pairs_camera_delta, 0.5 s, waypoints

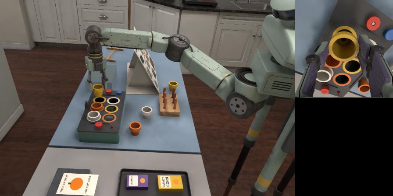R -237 -59 1087, -5 83 55, 88 -23 42, 51. Base. Camera 710, 5 -83 -55

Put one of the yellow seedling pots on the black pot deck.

position x=+1 y=+48 z=+25 rotation rx=+0.1 ry=-0.2 rz=+0.4 grip=+10 | base forward=+0 left=+0 turn_left=+0.0
